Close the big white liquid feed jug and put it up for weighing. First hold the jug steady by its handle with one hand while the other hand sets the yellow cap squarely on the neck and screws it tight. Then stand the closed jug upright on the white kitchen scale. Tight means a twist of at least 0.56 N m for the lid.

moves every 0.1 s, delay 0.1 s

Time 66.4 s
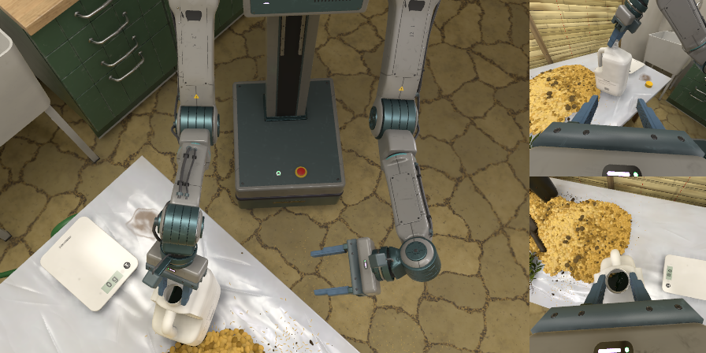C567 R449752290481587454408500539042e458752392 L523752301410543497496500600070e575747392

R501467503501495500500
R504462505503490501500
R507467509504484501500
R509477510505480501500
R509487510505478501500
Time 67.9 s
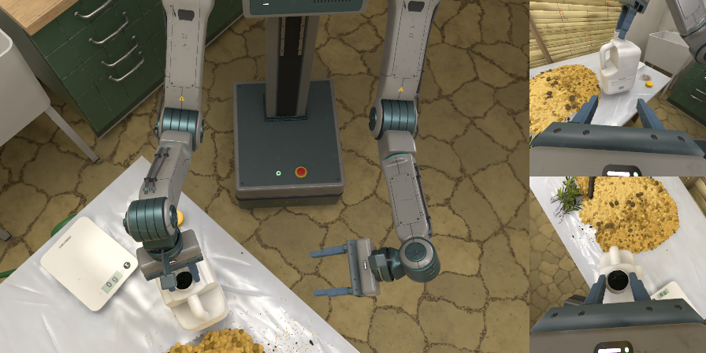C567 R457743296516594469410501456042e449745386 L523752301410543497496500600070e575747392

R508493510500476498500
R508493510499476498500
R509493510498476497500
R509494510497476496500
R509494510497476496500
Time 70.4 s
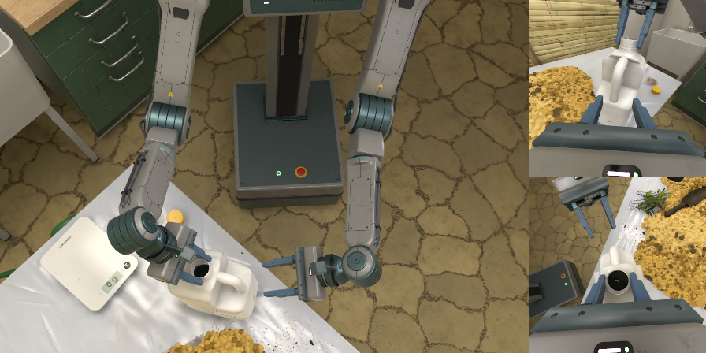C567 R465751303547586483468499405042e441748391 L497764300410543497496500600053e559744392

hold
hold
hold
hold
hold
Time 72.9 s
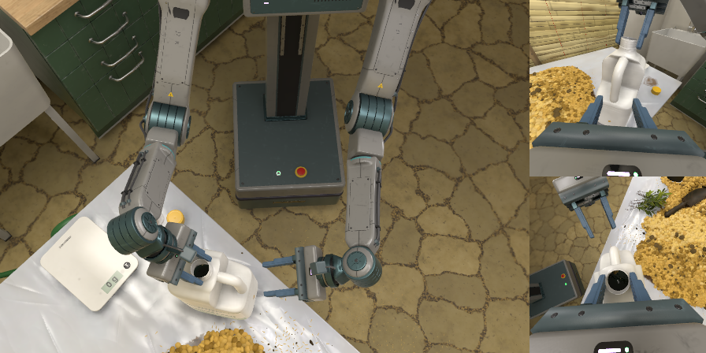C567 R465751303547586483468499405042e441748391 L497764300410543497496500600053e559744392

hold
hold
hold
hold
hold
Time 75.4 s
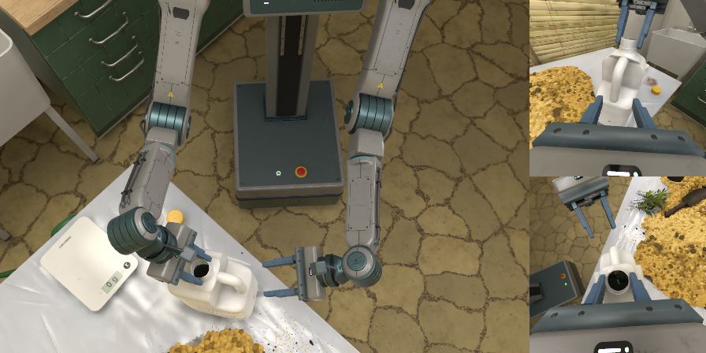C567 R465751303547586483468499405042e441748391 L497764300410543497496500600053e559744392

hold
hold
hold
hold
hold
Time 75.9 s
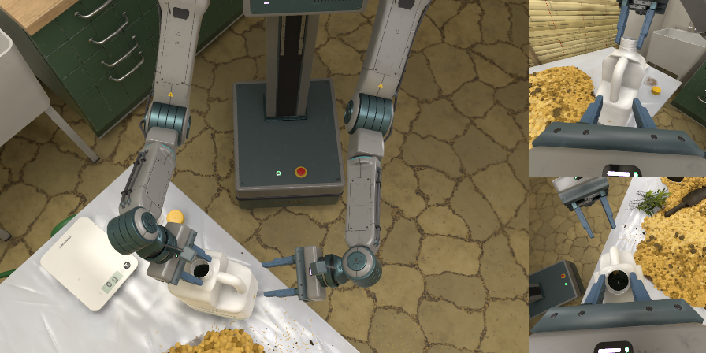C567 R465751303547586483468499405042e441748391 L497764300410543497496500600053e559744392

hold
hold
hold
hold
hold
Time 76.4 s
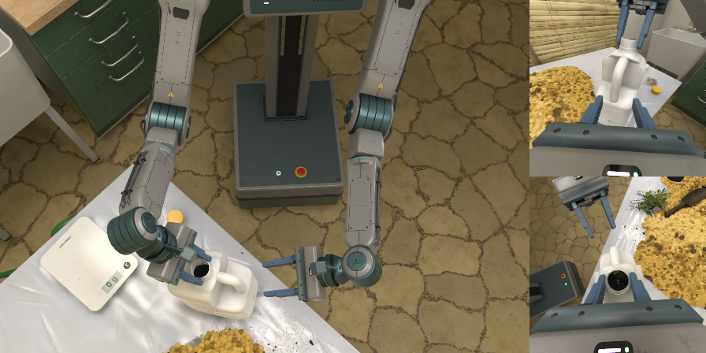C567 R465751303547586483468499405042e441748391 L497764300410543497496500600053e559744392

hold
hold
R504502501
R507502500
R511502499
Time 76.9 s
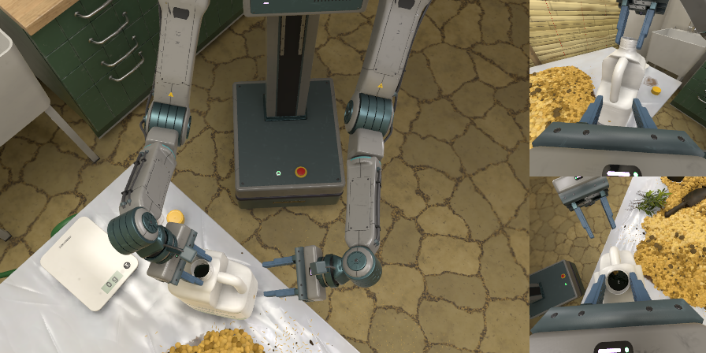C567 R466751303547587483468499405042e442748391 L497764300410543497496500600053e559744392

R512502498
R512501498
R511500499
R507500500
hold
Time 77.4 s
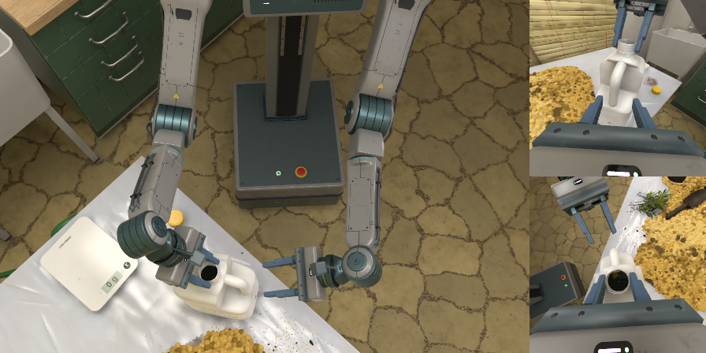C567 R470752301547587484468500405042e445748390 L497764300410543497496500600053e559744392

hold
hold
hold
hold
hold
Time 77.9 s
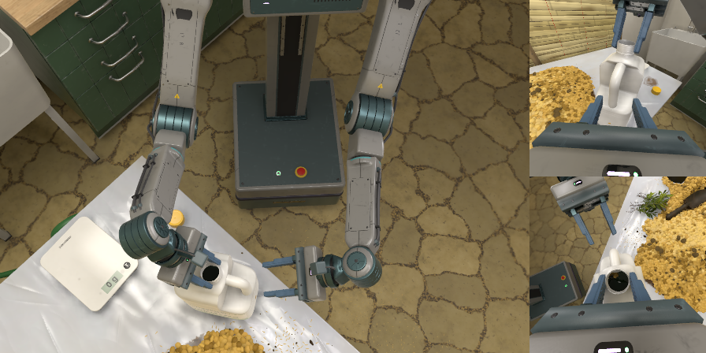C567 R470752301547587484468500405041e446748390 L497764300410543497496500600053e559744392

hold
hold
hold
hold
hold
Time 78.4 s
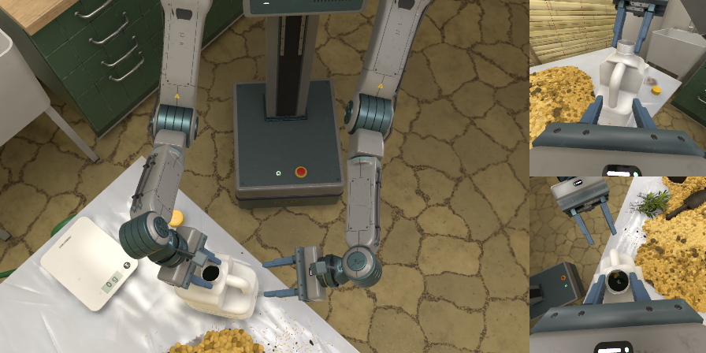C567 R470752301547587484468500405041e446748390 L497764300410543497496500600053e559744392

hold
hold
hold
hold
hold
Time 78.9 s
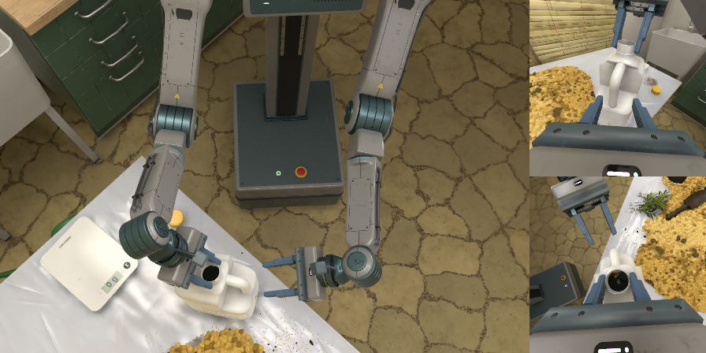C567 R470752301547587484468500405041e446748390 L497764300410543497496500600053e559744392

hold
hold
hold
hold
hold
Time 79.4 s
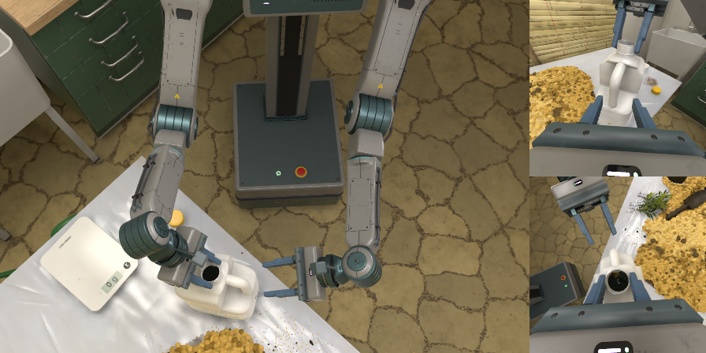C567 R470752301547587484468500405041e446748390 L497764300410543497496500600053e559744392

hold
hold
hold
hold
hold
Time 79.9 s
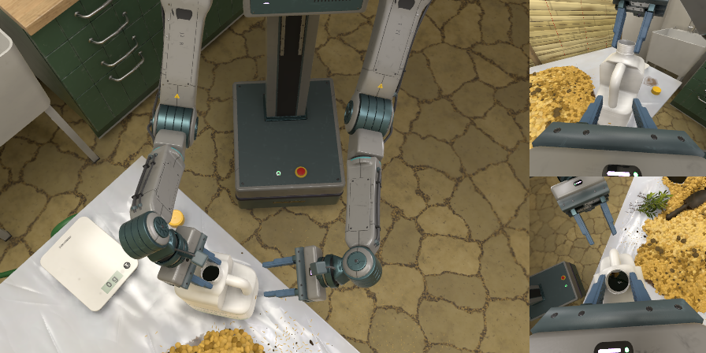C567 R470752301547587484468500405041e446748390 L497764300410543497496500600053e559744392

hold
hold
hold
hold
hold
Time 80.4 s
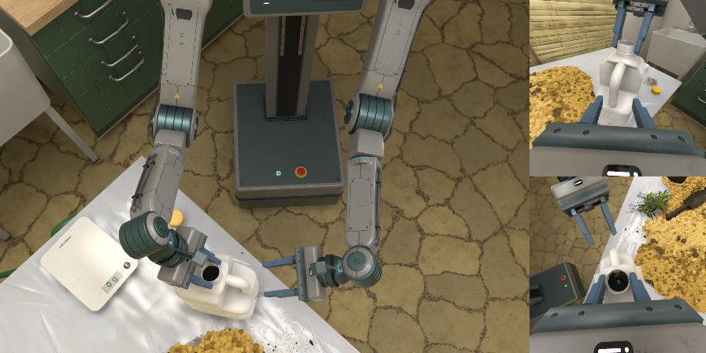C567 R470752301547587484468500405041e446748390 L497764300410543497496500600053e559744392

hold
hold
R502502501500500500526
hold
hold
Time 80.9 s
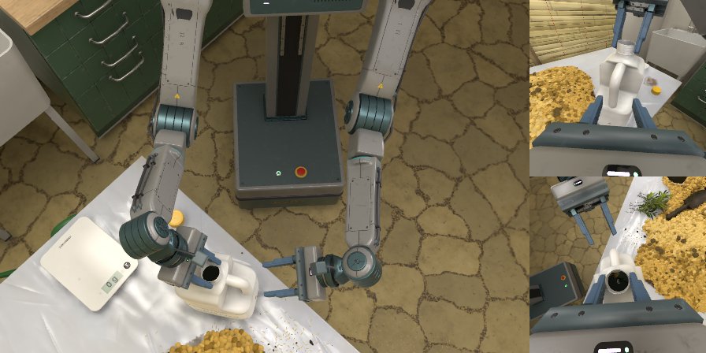C567 R470752301547587484468500405045e446748390 L497764300410543497496500600053e559744392

hold
hold
hold
R499492502 L497502499500499501500
R496483504 L489509496500498501500
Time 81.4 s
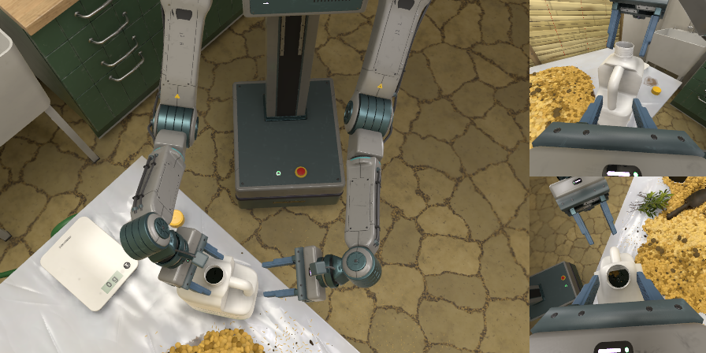C567 R470752301547587484468500405067e446748390 L497765300410543497496500600053e559744392

R489477511500503500503 L479515493500497500500
R479478524501508501500 L471519491500496500500
R471485538501513502507 L469518492
R466495549501518502500 L471516496
R465506554501520502503 L478510499499499500460
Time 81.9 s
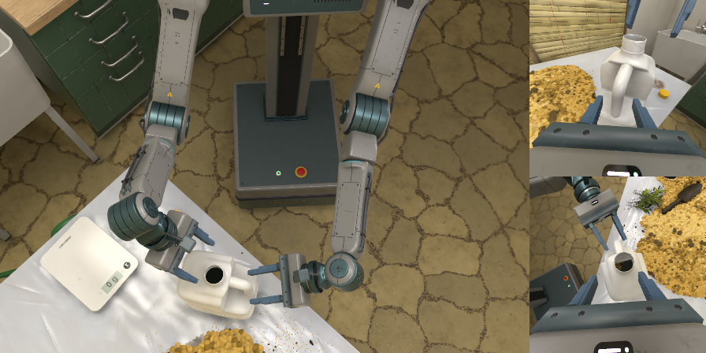C567 R462746311544587479457500410074e437751396 L486772297410542493493500600053e555738389

R466517556501521502500 L488505501499499500460
R468527554501520501500 L495501501500499500460
R470535551501519501500 L499499501500500500460
R472542547500518500500 L500498501500500500470
R474547544500517500500
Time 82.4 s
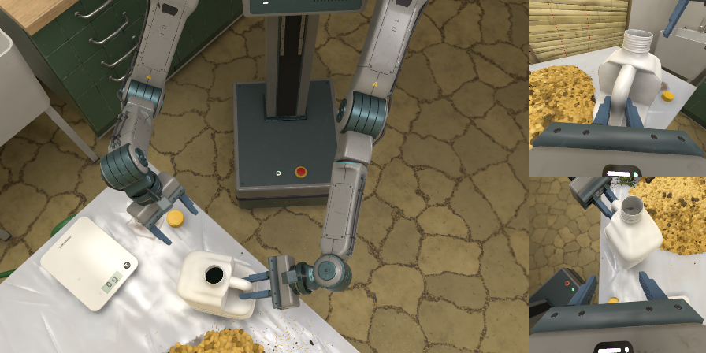C567 R448759333534588468432499427076e417760422 L483773296410542493492500600024e554736388

R475550542500516499500
R477552540500515499500
R477553538499514499500
R478554537499514499500
R478552536498513499500
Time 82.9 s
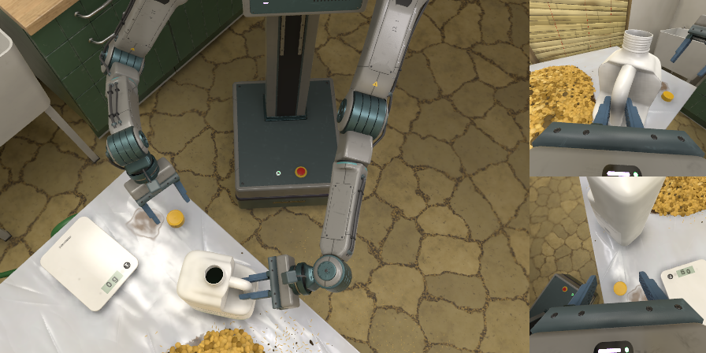C567 R440778347528588461419500441076e403761451 L483773296410542493492500600024e554736388

R479550535498513499500
R482543531498511499500
R486535525499509499500
R490523517
R495513510500503500500
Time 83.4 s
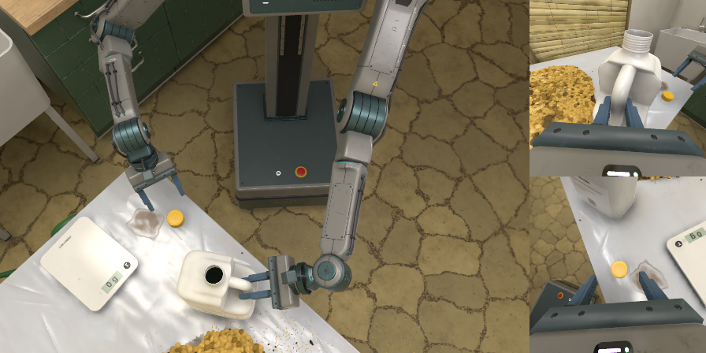C567 R433796359523587456411500454076e397757470 L483773296410542493492500600024e554736388

hold
hold
hold
R500498501
hold
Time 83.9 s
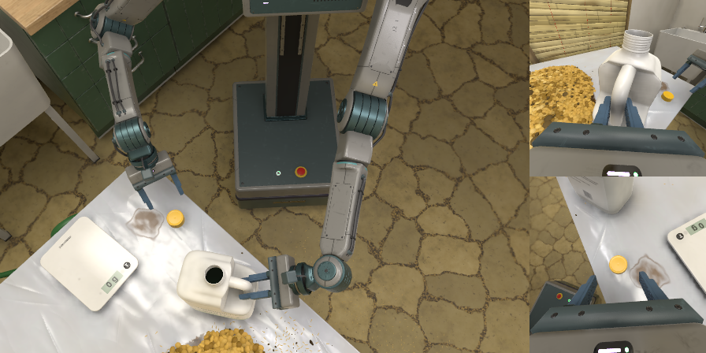C567 R432797359523587456411500454076e397757471 L483773296410542493492500600024e554736388

hold
hold
hold
hold
hold
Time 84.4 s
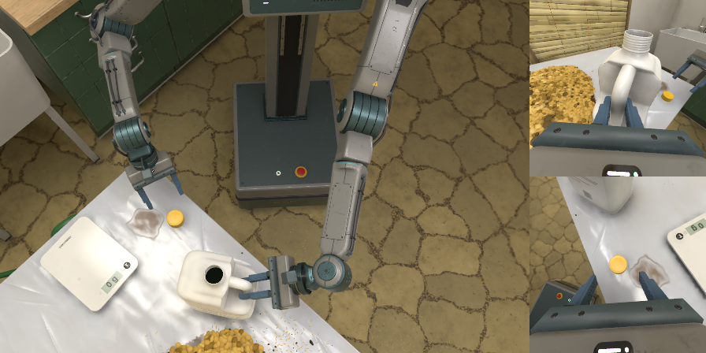C567 R432797359523587456411500454076e397756471 L483773296410542493492500600024e554736388

hold
hold
hold
hold
hold
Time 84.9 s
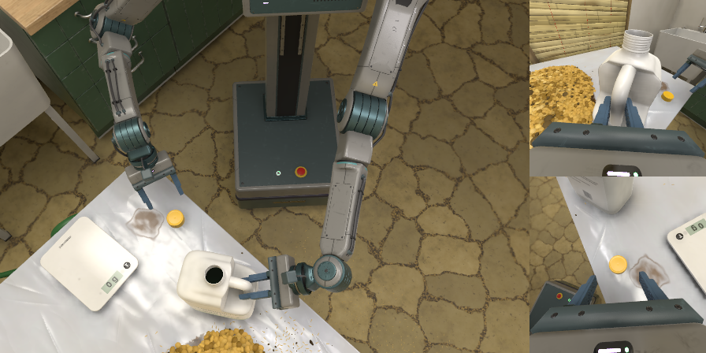C567 R432797359523587456411500454076e397756471 L483773296410542493492500600024e554736388

hold
hold
hold
hold
hold
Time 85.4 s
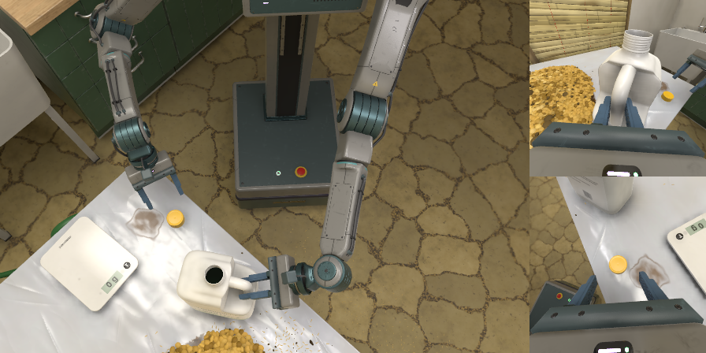C567 R432797359523587456411500454076e397756471 L483773296410542493492500600024e554736388

hold
hold
hold
hold
R503505498
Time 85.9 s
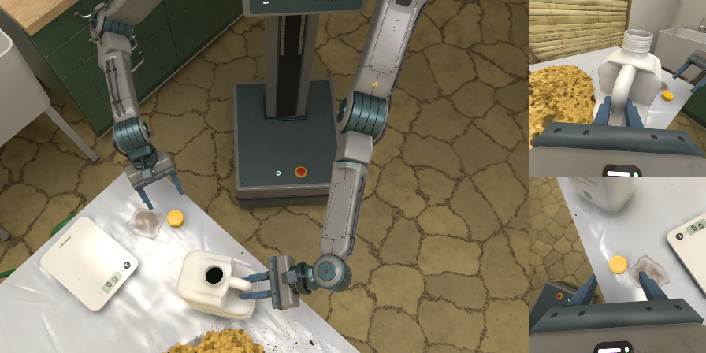C567 R432797359523587456411500454076e397756471 L483773296410542493492500600024e554736388

R504513494500500500493
R507523488
R508530484500500500492
R510532483
R509531484
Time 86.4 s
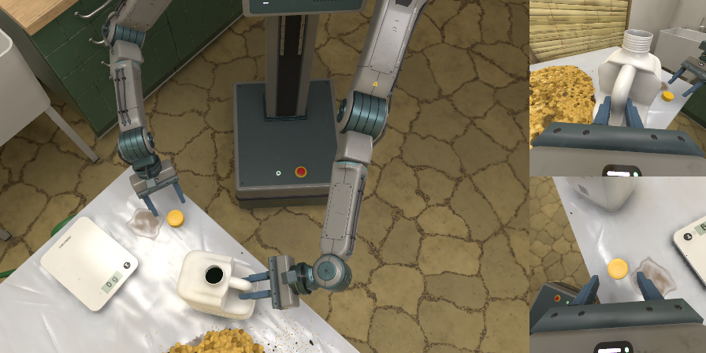C567 R434806354523587456411501454068e407764468 L483773296410542493492500600024e554736388

R508526487
R506520490
R504512494
hold
hold
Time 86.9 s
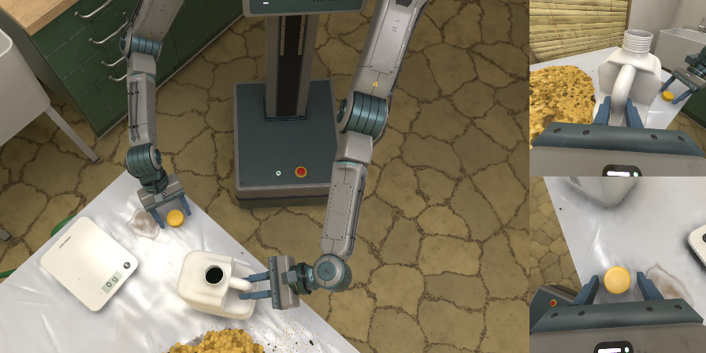C567 R437814350523587456411501454068e415769465 L483773296410542493492500600024e554736388

R501499501499501500460
R501499501500500500460
R501499501500500500460
hold
R501499501500500500460
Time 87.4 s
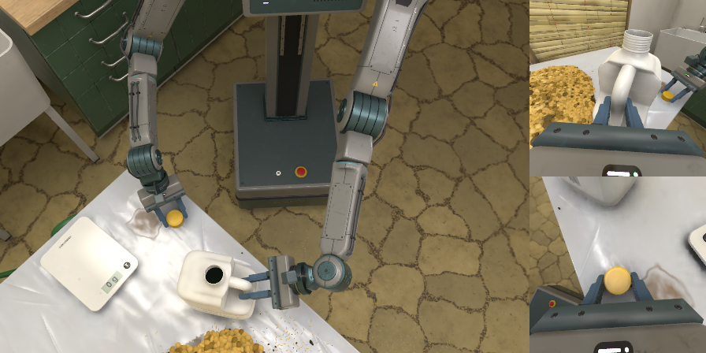C567 R437814350523587456411500454046e415769465 L483773296410542493492500600024e554736388

R501499501500500500490
R501499501500500500490
R501499501500500500490
hold
hold
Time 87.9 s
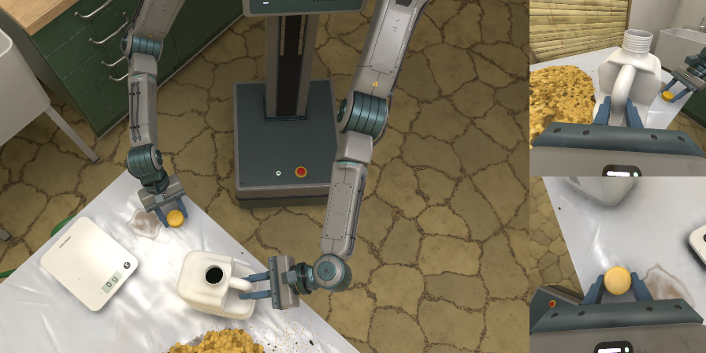C567 R437814350523587456411500454046e415769465 L483773296410542493492500600024e554736388

hold
hold
hold
hold
hold
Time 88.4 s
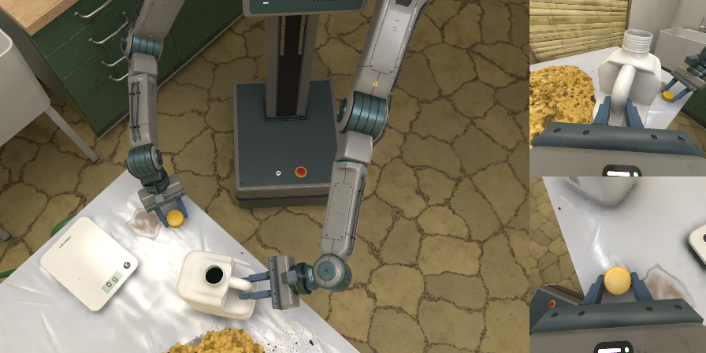C567 R437814350523587456411500454046e415769465 L483773296410542493492500600024e554736388

hold
hold
hold
hold
hold
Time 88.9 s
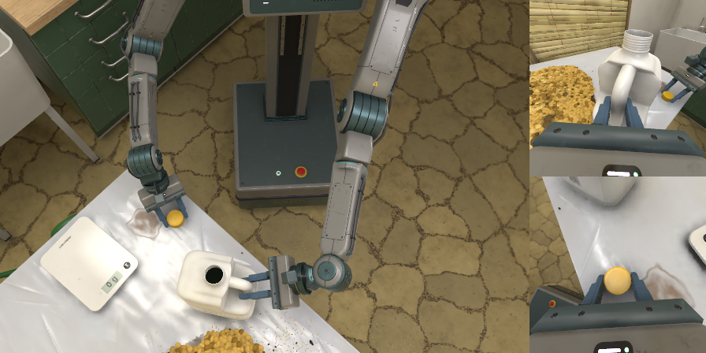C567 R437814350523587456411500454046e415769465 L483773296410542493492500600024e554736388

hold
R500488501
R500476501
R501459499
R503448496500498500500
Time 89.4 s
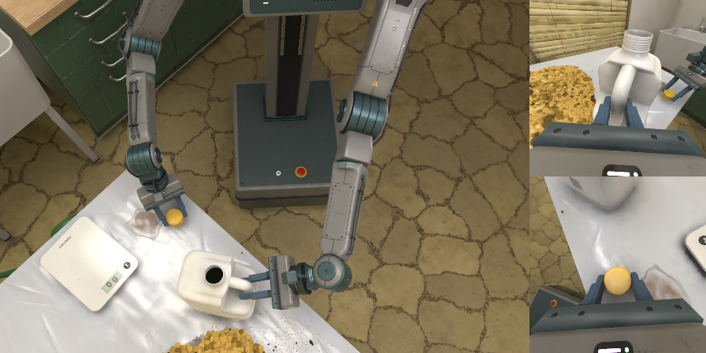C567 R437808350523587456411500454046e413768464 L483773296410542493492500600024e554736388

R507439491500496501500
R511435487501493501500
R514435482501491501500
R517436478501489501500
R518437475501488501500
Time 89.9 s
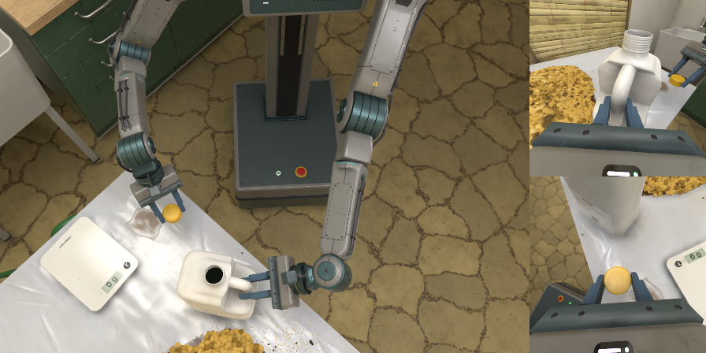C567 R440784344526587459415500447046e408764451 L483773296410542493492500600024e554736388

R520437474501488501500
R520437474501488501500
R520437474501488501500
R521438473501487500500
R522439471501486500500
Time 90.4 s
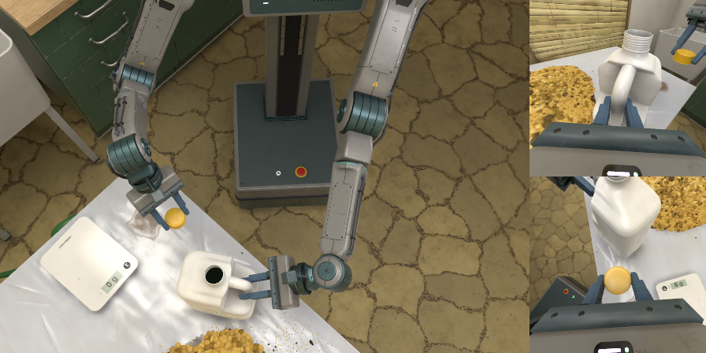C567 R448760333531588465426500433046e416762426 L483773296410542493492500600024e554736388

R524442467500484500500
R527447463500483500500
R530454458497481500500
R534461454495480500500
R535470453495479499500
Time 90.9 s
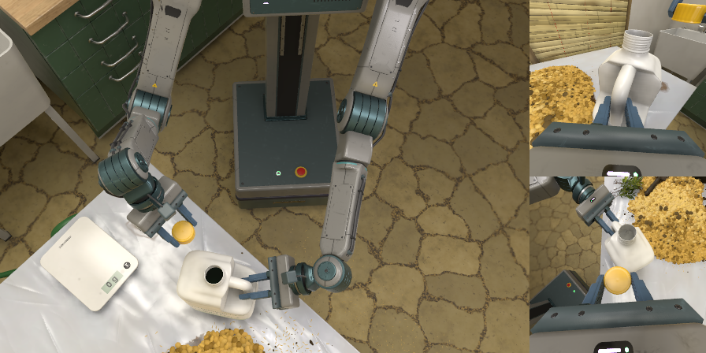C567 R458740317539588472444499417046e431752400 L483773296410542493492500600024e554736388

R534478455496480499500
R529485462498483498500
R522490471499487499500
R514494483499492499500
hold
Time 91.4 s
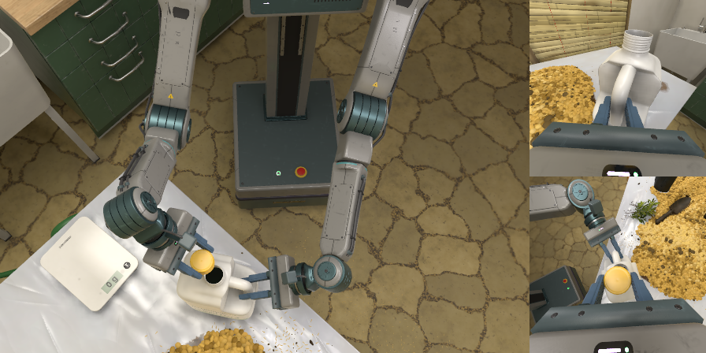C567 R468735302546586480464498407046e443742385 L483773296410542493492500600024e554736388

hold
hold
hold
hold
L501498502
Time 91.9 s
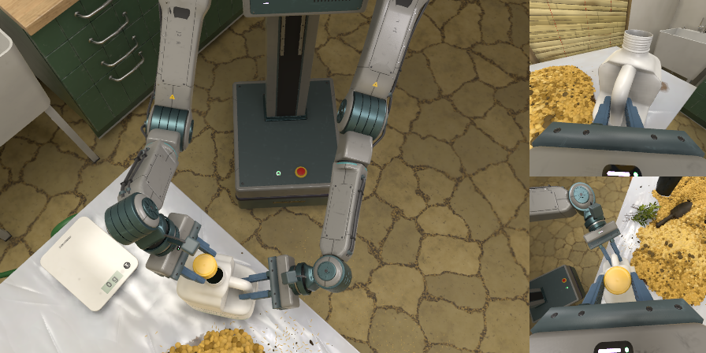C567 R469735302547586480465497406046e444742385 L483773296410542493492500600024e554736388

hold
R501498501
hold
hold
hold
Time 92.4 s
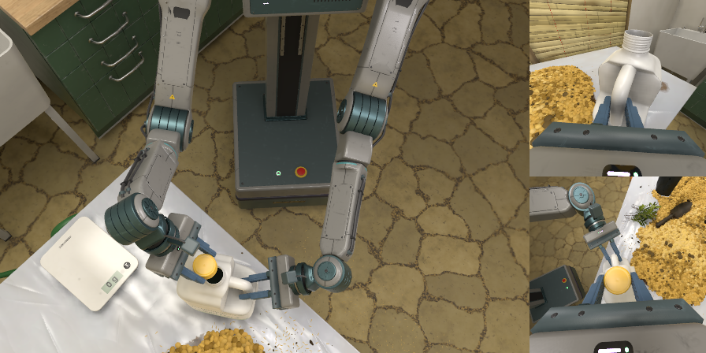C567 R469734301547586480465497406046e444742385 L483773296410542493492500600024e554736388

hold
hold
hold
hold
hold
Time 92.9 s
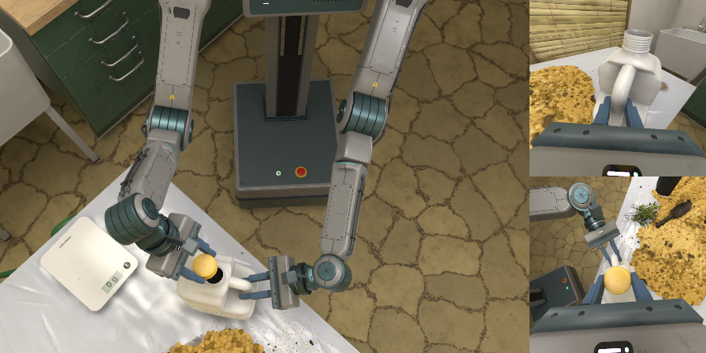C567 R469734301547586480465497406046e444742385 L483773296410542493492500600024e554736388

hold
hold
hold
hold
hold
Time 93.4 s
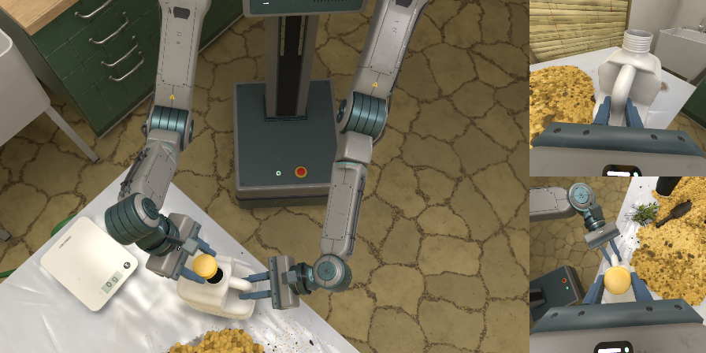C567 R469734301547586480465497406046e444742385 L483773296410542493492500600024e554736388

hold
hold
hold
hold
hold
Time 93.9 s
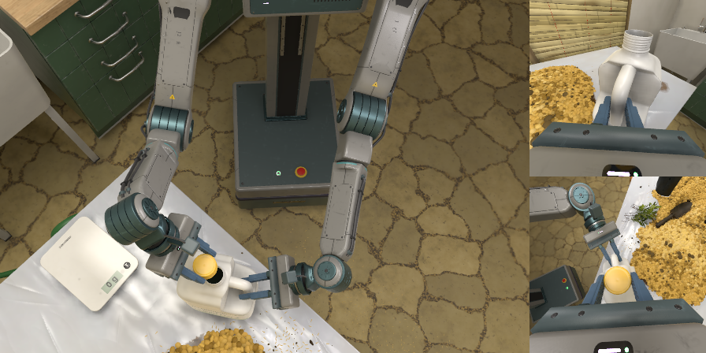C567 R469734301547586480465497406046e444742385 L483773296410542493492500600024e554736388

hold
hold
hold
hold
hold
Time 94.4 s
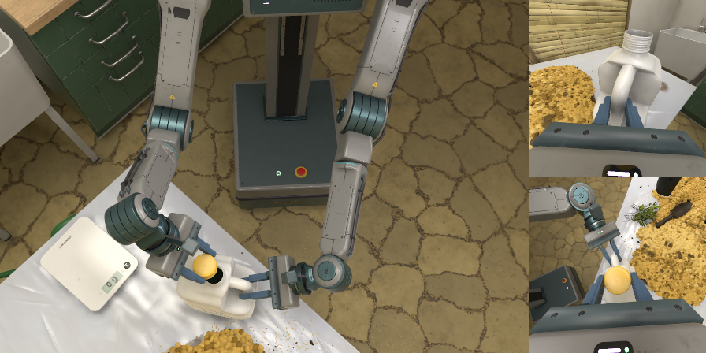C567 R469734301547586480465497406046e444742385 L483773296410542493492500600024e554736388

hold
hold
hold
hold
hold
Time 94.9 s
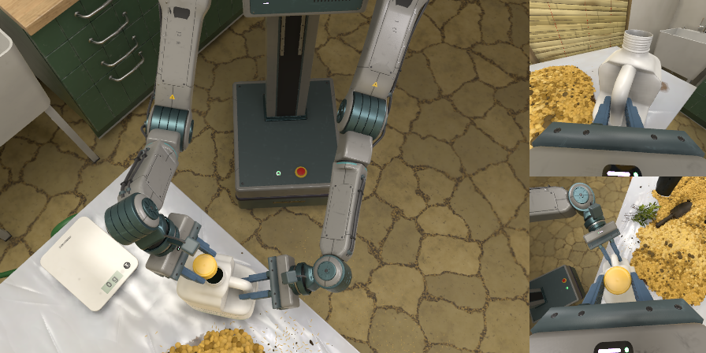C567 R469734301547586480465497406046e444742385 L483773296410542493492500600024e554736388

hold
hold
hold
hold
hold
